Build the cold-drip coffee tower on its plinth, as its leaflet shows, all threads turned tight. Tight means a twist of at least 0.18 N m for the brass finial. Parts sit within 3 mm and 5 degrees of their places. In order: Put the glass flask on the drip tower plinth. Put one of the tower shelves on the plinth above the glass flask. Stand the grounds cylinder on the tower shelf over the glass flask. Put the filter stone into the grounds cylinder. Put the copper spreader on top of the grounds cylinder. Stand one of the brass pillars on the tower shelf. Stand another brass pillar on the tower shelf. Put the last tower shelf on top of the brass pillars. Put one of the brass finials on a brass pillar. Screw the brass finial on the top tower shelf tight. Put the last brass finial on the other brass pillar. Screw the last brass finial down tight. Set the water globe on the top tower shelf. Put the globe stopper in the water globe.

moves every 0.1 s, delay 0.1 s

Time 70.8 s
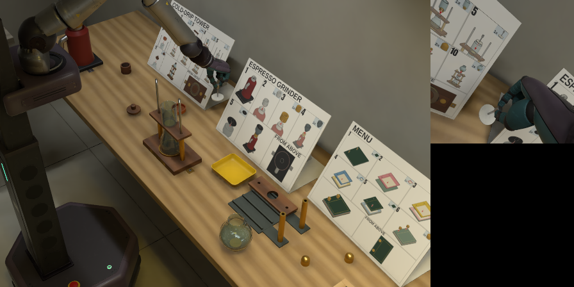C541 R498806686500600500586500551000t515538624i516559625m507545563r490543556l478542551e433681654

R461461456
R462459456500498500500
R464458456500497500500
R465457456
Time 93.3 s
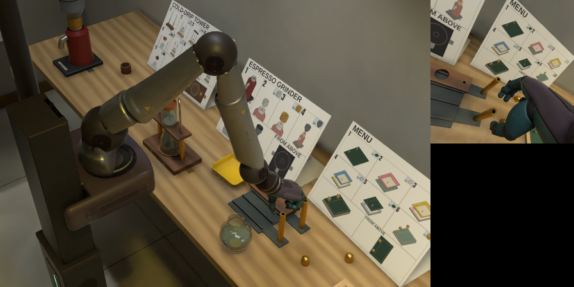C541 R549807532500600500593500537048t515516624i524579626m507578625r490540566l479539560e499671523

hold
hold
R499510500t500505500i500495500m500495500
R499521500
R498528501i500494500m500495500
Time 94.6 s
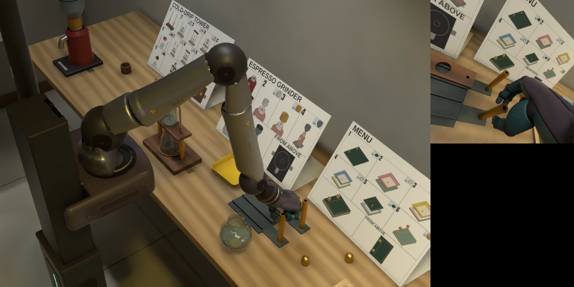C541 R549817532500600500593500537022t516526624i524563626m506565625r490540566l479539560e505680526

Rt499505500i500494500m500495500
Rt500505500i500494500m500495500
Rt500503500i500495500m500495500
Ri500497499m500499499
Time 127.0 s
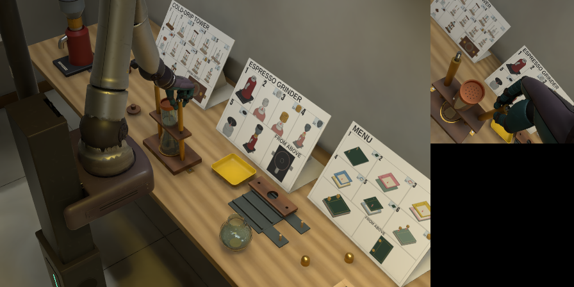C541 R469781620503600500562498579006t516533624i524551625m506558624r490542556l478542551e443648561

hold
hold
Rt498511497m500492497
hold
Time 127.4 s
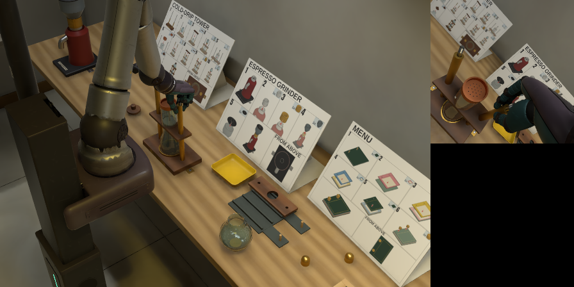C541 R468784620503600500562498579006t516533624i524551625m506558624r490543556l478542551e447651564

Rt498510497i499498499m500493497
Rt499504499i500499500m500496499
R500499498t500499500i500501500m500500499
Rt500497500i500503500m500502500
Rt500496500i500506500m500504500
Rt500489500i500517500m500511500r500498502l500499501
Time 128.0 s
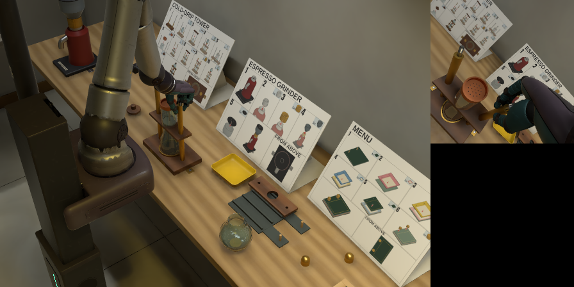C541 R468784620503600500562498579010t516531625i524553625m506560625r490543556l478542551e447650564

R500499499t500491500i501519500m500511500r500498506l500498505
Rt500496500i500512500m500506500r500500505l500499504
Ri500504500r500500504l501499506
Ri499499500r500500502
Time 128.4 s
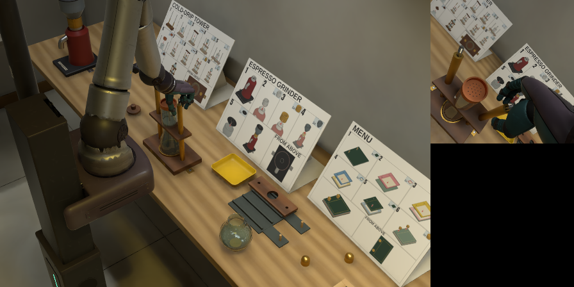C541 R469783620503600500562498579032t515523625i524571625m506570625r490541561l478540555e447650564

Rt500498500i500501500m501502500r500500502l501499504
R500490498t500486500i500513500m501514500r500500502l500500502
R500478498t500485500i500515500m500515500r500500502
R500465499r500500502l500500501
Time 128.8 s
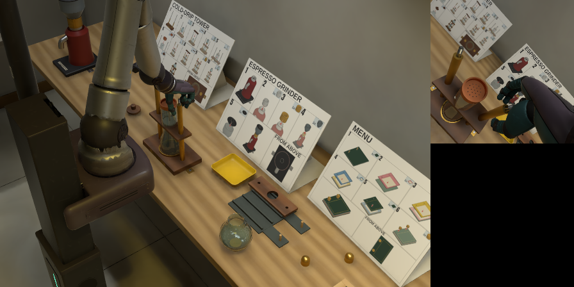C541 R469782620503600500562498579045t515517625i524577625m507577625r490541564l479539559e447650564

R501458500
R501458503m500501500r500499501
R502463506r500499501
R504471511
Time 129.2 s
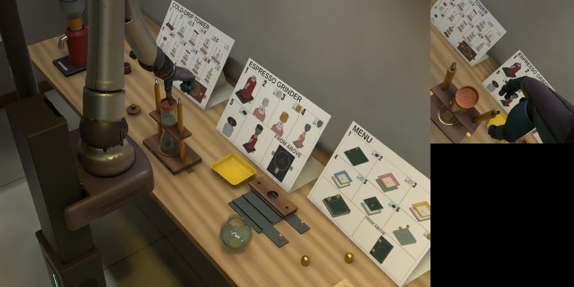C541 R469769620503600500562498579061t515509625i524585625m506585625r490540565l479539560e438644554

R508478518
R513490529
R519504541500498501500
R526519541500497501500
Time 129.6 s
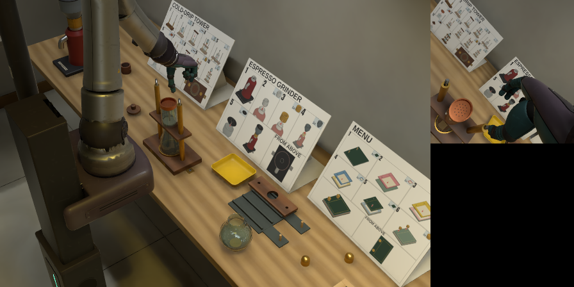C541 R472763628503600501562498579061t515509625i524585625m506585625r490540566l479539560e434643551

R532531534500497501500
R532534518500497500500e482531557
R527529504500497500500e464531553
R523521495e461529544
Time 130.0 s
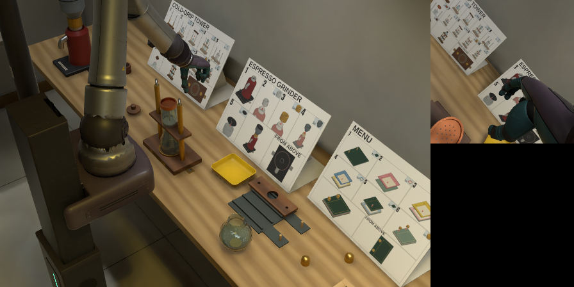C541 R481773638501600500559500581061t515509625i524585625m506585625r490540566l479539560e438651567

R521516492501498499500e476525534
R526522485501497500500e491527532
R535531476500496500500e504533536
R542537466500495500500e514539538
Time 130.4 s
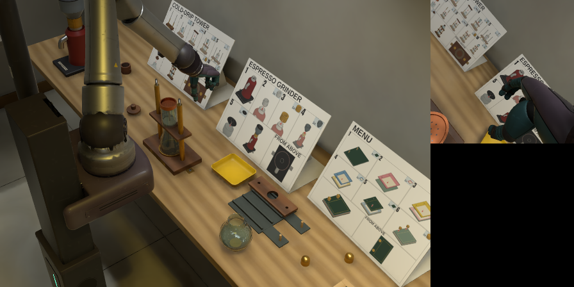C541 R489780636502600500556499583061t515509625i524585625m506585625r490540566l479539560e428659580

R544539459e523541536
R543538455e530541530
R542537452501501500500e536541525
R542536451501504500500e539540520
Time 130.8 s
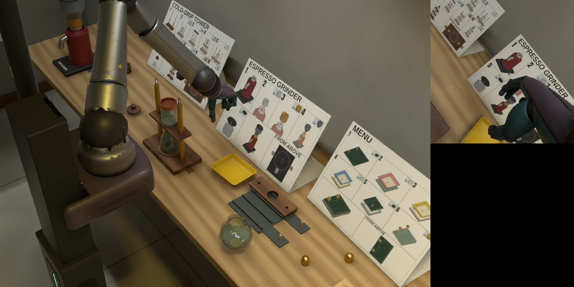C541 R504793623502600500553499585061t515509625i524585625m506585625r490540566l479539560e434672592

R541536450500507501500e542540516
R541536450500510500500e543540512
R541536449500512500500e544540508
R541536450500514500500e544541504
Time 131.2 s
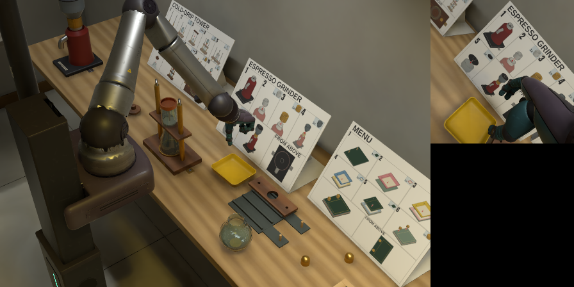C541 R518806608501600500560499580061t515509625i524585625m506585625r490540566l479539560e448685598

R541535450500515500500e544541500
R541535450500515500500e543541497
R541535450500514500500e545542492
R539535452500512500500e543539489
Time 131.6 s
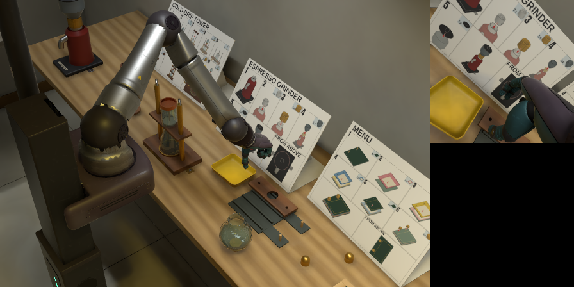C541 R532818592500600500572500569061t515509625i524585625m506585625r490540566l479539560e462699599

R536534455500510500500e542538485
R528531464500507500500e535534485
R520527474e526529488
R511519485500502500500e515520493
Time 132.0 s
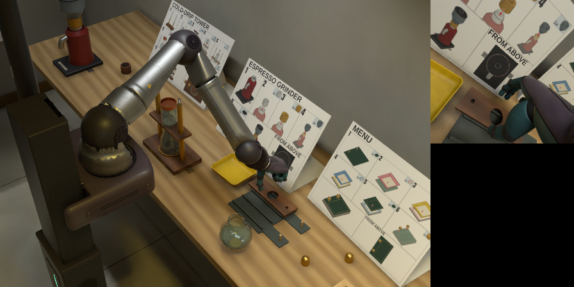C541 R544829578500600500579500561061t515509625i524585625m506585625r490540566l479539560e476711595

R505510492e505513498
Re501506500
hold
hold
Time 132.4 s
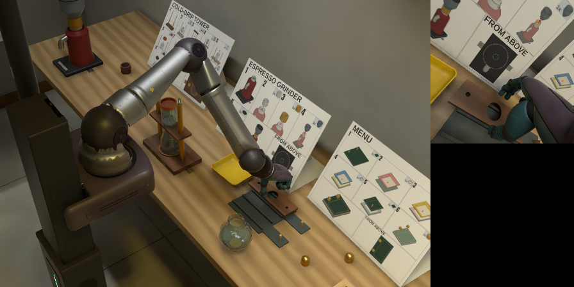C541 R546833576500600500580500560061t515509625i524585625m506585625r490540566l479539560e480716593

hold
hold
hold
R499499500
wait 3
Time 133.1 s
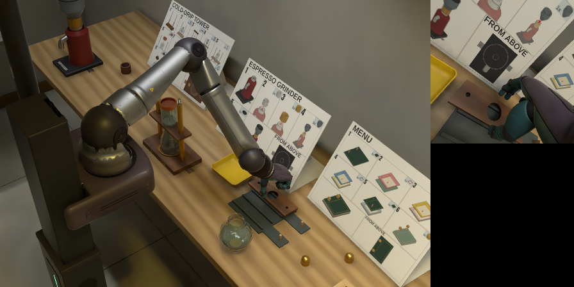C541 R546833576500600500580500560061t515509625i524585625m506585625r490540566l479539560e480716593

R499501499
R499507499
R499514500501500500500
R500517500
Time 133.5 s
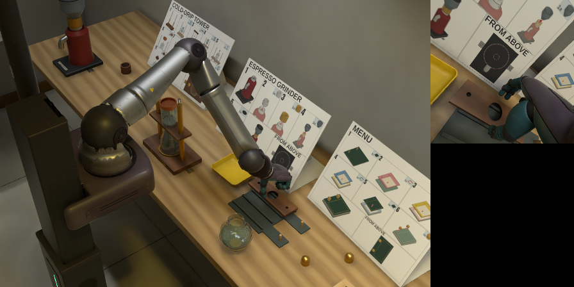C541 R546834576500600500580500560061t515509625i524585625m506585625r490540566l479539560e480717593

R500516500
R500510499
hold
hold
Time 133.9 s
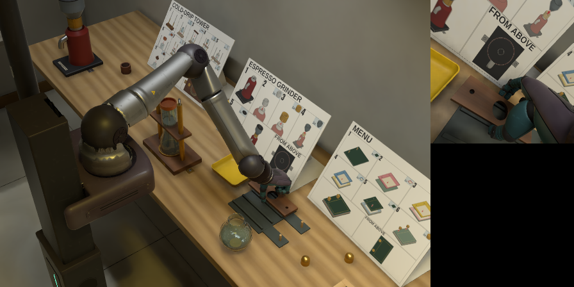C541 R546839576500600500580500560061t515509625i524585625m506585625r490540566l479539560e481721593

Rt499500500
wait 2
Ri500494500m500495500
hold
Rm500495500
Ri500495500m500495500
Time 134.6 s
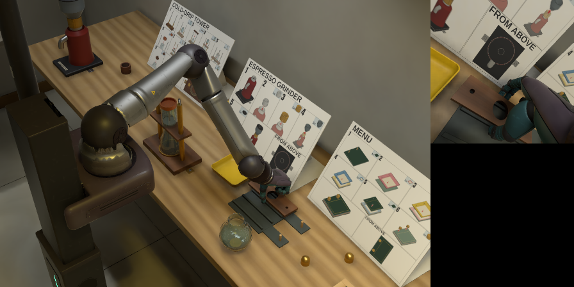C541 R546839576500600500580500560058t515508625i524581625m506581625r490540566l479539560e481721593

Ri500495500m500495500
Ri500500501m500501500
Rt501510500i500498500m500499500r500500499l500500499
Rt501518499i499495499m500495499r500500497l500500497
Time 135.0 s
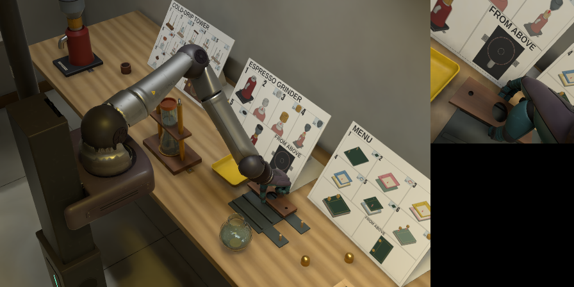C541 R546839576500600500580500560056t515507624i524577626m506578625r490540566l479539560e481721593

Rt502522498i499490498m500490498l501500497
Rr500500497
Rt501522497i499489498m500489497r500500497l501501498
Rl501500498
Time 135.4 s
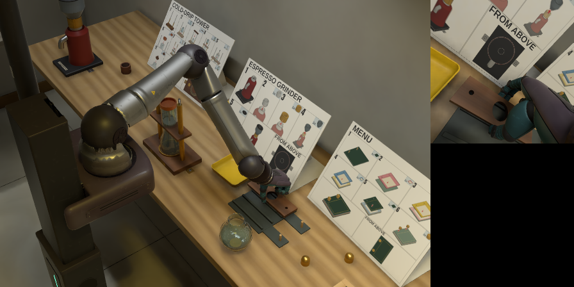C541 R546839576500600500580500560053t515510625i524578625m506578625r490540563l479539557e481721593

Rr500500497l500500498
Rm500490498r500500497l500500498
hold
Ri499490499r500501498l500501498
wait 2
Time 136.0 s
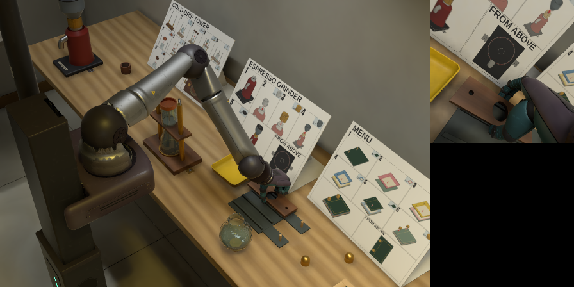C541 R546839576500600500580500560053t515510624i524577625m507578625r490541558l479540553e481721593

R499491499r499501499l500501498
R499483500
R498473501
R495466502t502522497r500501499e488472505
R490456506
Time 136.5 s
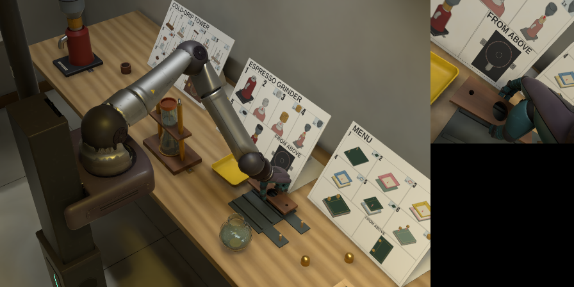C541 R546835576500600500580500560052t515510624i524578625m507578625r490541557l478541551e481717593

R483447510
R476441515
R471440518e460441503
R466443522
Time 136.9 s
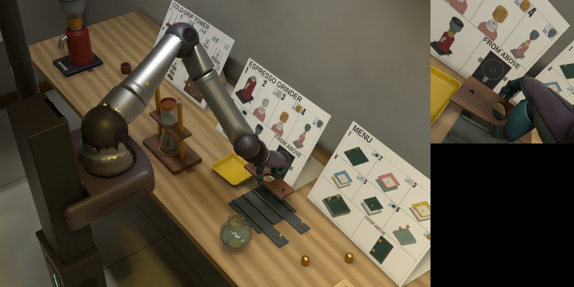C541 R541819579500600500580499560052t515510624i524578626m507578625r490542556l478541551e473703595

R464445524
R462447525
R460448526e447442484
R459449526
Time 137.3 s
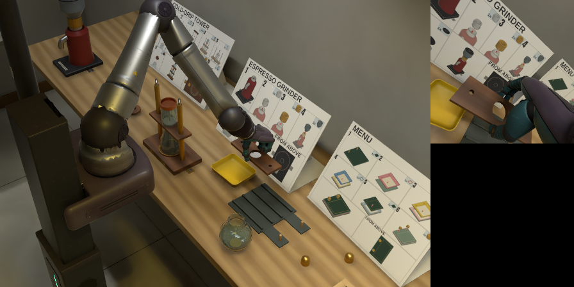C541 R529800587500600501580499560052t515510624i524578626m507578625r490542556l478541551e457683594

R458451527
R458452528
R458453528
R459454527
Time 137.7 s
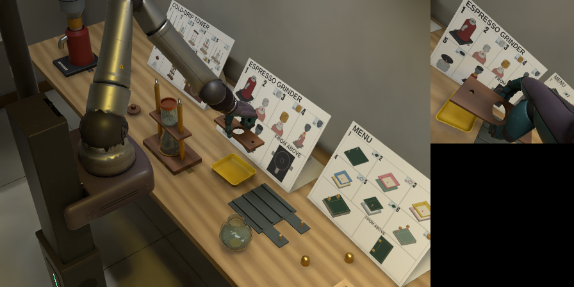C541 R516784596500600500580500560052t515510624i524578626m507578625r490542556l478541551e440664584

R460458525500501501500
R468465520
R477474515
R483478512e525479446
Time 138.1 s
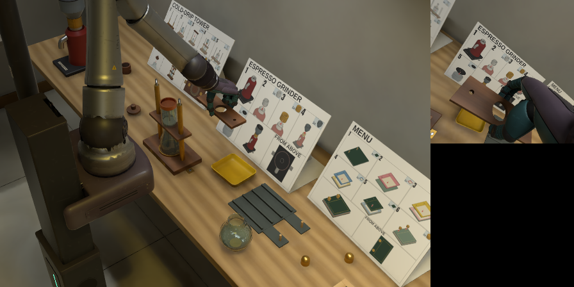C541 R502770605499600500581500559052t515510624i524578626m507578625r490542556l478541551e433648563

R482477513e522485452
R477472515e511487457
R468466520
R460461525
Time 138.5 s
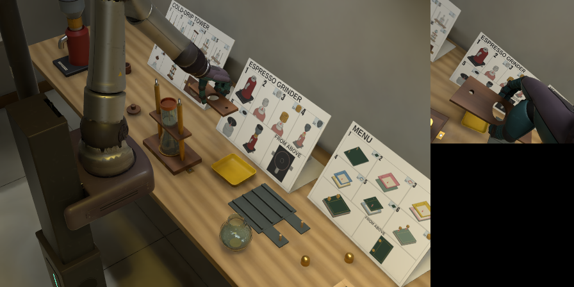C541 R496762610500600501581500559052t515510624i524578626m507578625r490542556l478541551e440642547

R456458528
R453460530
R451465532
R451475532
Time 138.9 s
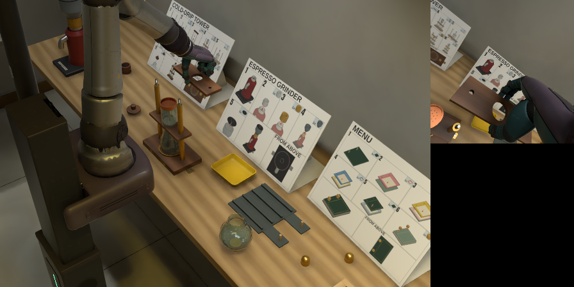C541 R483749618500600501581500559052t515510624i524578626m507578625r490542556l478541551e436639537

R453490531t500521497r500501499
R459508527
R467529522
R475545516
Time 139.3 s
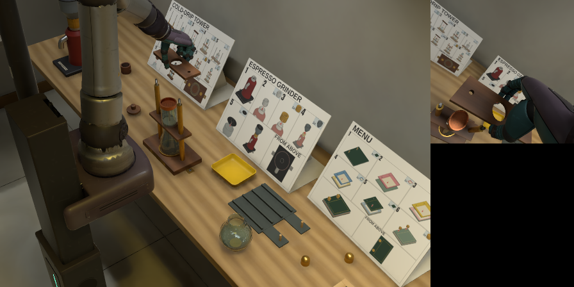C541 R467744629499600500581500559052t515510624i524578626m507578625r490543556l478541551e435640539

R483553510
R490552505
R495543502
R498531499
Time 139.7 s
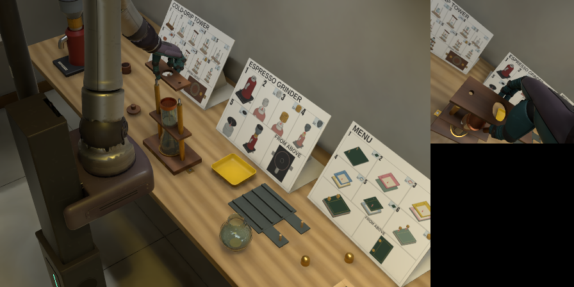C541 R460760634499600500581500559052t515510624i524578626m507578625r490543556l478541551e434644554

R499517498
R499507498
hold
hold
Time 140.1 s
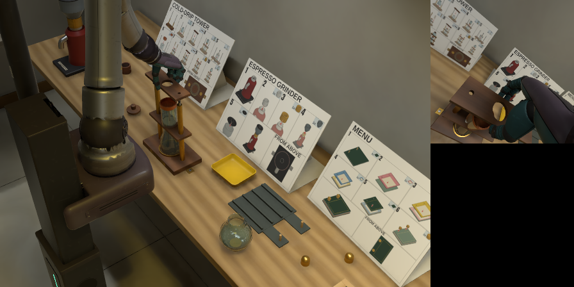C541 R459768634499600500581500559052t515510624i524578626m507578625r490543556l478541551e433647560

hold
R499504499500501499500
R499507498500501498500
R499507498t502522497m499489497
hold
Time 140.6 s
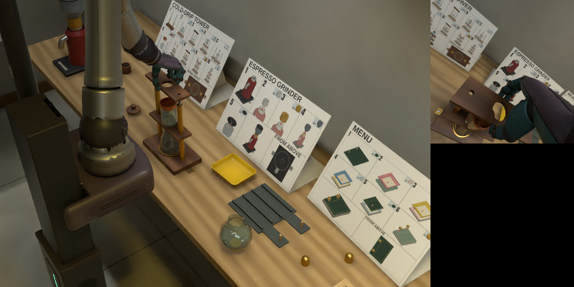C541 R459769634500600500581500559052t515510624i524578626m507578625r490543556l478541551e433647562

R500500498500500499500
hold
hold
hold
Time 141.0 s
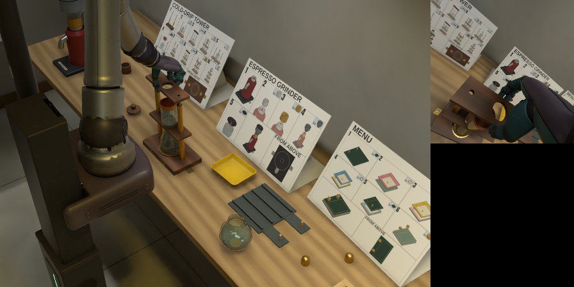C541 R459770634501600500581499559052t515510624i524578626m506578625r490543556l478541551e432648563

hold
R500502499500499501500
R500505499
R500508499
R500510498
R500511498
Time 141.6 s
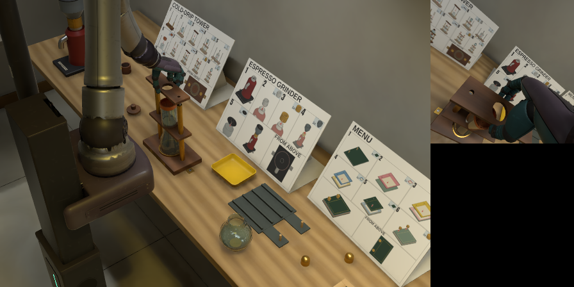C541 R459772634501600500581499559052t515510624i524578626m506578625r490543556l478541551e432648564

R500511498
hold
hold
hold
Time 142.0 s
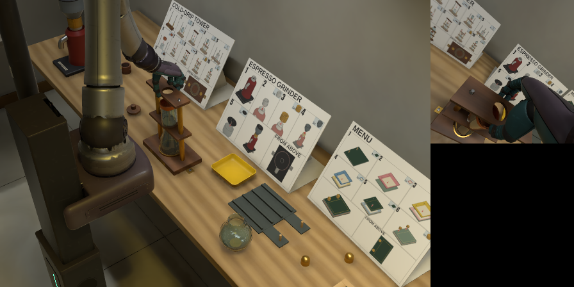C541 R459775634501600500581500559052t515510624i524578626m506578625r490543556l478541551e432650567

hold
hold
R500502499501499500500
R500505499
hold
